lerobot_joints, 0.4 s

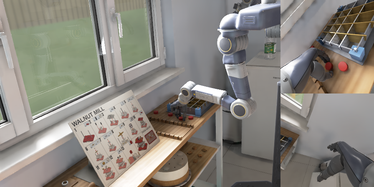R joints 74 84 -49 100 77 -96 18, 460 -374 422, 0 0 -100, 100 0 0, 96, tips 15 -12 123, 21 106 124, 4 106 125, -13 107 122, -28 104 102. L joints -5 -7 10 101 15 -59 -24, 426 194 15, 0 0 -100, -97 26 0, 38, tips 15 -20 125, 24 -73 125, 7 -73 125, -10 -40 66, -22 -39 59. Torso joints 616. Base. Camera -590 1290 706, 74 -59 -33, -65 -75 -10
{"right_j1.pos": 74.4, "right_j2.pos": 84.3, "right_j3.pos": -49.5, "right_j4.pos": 100.3, "right_j5.pos": 77.1, "right_j6.pos": -96.1, "right_j7.pos": 18.4, "right_grip.pos": 100, "right_thumb_x.pos": 14.9, "right_thumb_y.pos": -12.0, "right_thumb_z.pos": 123.1, "right_index_x.pos": 21.1, "right_index_y.pos": 105.6, "right_index_z.pos": 124.2, "right_middle_x.pos": 3.9, "right_middle_y.pos": 106.3, "right_middle_z.pos": 125.3, "right_ring_x.pos": -12.6, "right_ring_y.pos": 106.7, "right_ring_z.pos": 121.6, "right_little_x.pos": -28.1, "right_little_y.pos": 104.4, "right_little_z.pos": 102.2, "left_j1.pos": -4.7, "left_j2.pos": -7.3, "left_j3.pos": 10.3, "left_j4.pos": 101.2, "left_j5.pos": 15.4, "left_j6.pos": -59.5, "left_j7.pos": -23.9, "left_grip.pos": 39, "left_thumb_x.pos": 15.0, "left_thumb_y.pos": -20.4, "left_thumb_z.pos": 124.5, "left_index_x.pos": 23.7, "left_index_y.pos": -73.0, "left_index_z.pos": 125.4, "left_middle_x.pos": 6.7, "left_middle_y.pos": -72.9, "left_middle_z.pos": 125.0, "left_ring_x.pos": -9.7, "left_ring_y.pos": -40.0, "left_ring_z.pos": 65.6, "left_little_x.pos": -21.6, "left_little_y.pos": -38.8, "left_little_z.pos": 59.4, "t1.pos": 616.4, "forward.pos": 0.0, "left.pos": 0.0, "turn_left.pos": 0.0}

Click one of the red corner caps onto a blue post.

{"right_j1.pos": 74.4, "right_j2.pos": 84.3, "right_j3.pos": -49.5, "right_j4.pos": 100.3, "right_j5.pos": 77.1, "right_j6.pos": -96.1, "right_j7.pos": 18.4, "right_grip.pos": 100, "right_thumb_x.pos": 14.9, "right_thumb_y.pos": -12.0, "right_thumb_z.pos": 123.1, "right_index_x.pos": 21.1, "right_index_y.pos": 105.6, "right_index_z.pos": 124.3, "right_middle_x.pos": 3.9, "right_middle_y.pos": 106.3, "right_middle_z.pos": 125.3, "right_ring_x.pos": -12.6, "right_ring_y.pos": 106.7, "right_ring_z.pos": 121.6, "right_little_x.pos": -28.2, "right_little_y.pos": 104.3, "right_little_z.pos": 102.2, "left_j1.pos": -4.7, "left_j2.pos": -7.4, "left_j3.pos": 10.3, "left_j4.pos": 101.3, "left_j5.pos": 15.4, "left_j6.pos": -59.4, "left_j7.pos": -23.9, "left_grip.pos": 27, "left_thumb_x.pos": 15.0, "left_thumb_y.pos": -26.4, "left_thumb_z.pos": 124.5, "left_index_x.pos": 23.7, "left_index_y.pos": -68.0, "left_index_z.pos": 125.4, "left_middle_x.pos": 6.7, "left_middle_y.pos": -68.9, "left_middle_z.pos": 125.0, "left_ring_x.pos": -9.8, "left_ring_y.pos": -40.0, "left_ring_z.pos": 65.7, "left_little_x.pos": -21.4, "left_little_y.pos": -38.8, "left_little_z.pos": 59.5, "t1.pos": 616.5, "forward.pos": 0.0, "left.pos": 0.1, "turn_left.pos": 0.0}
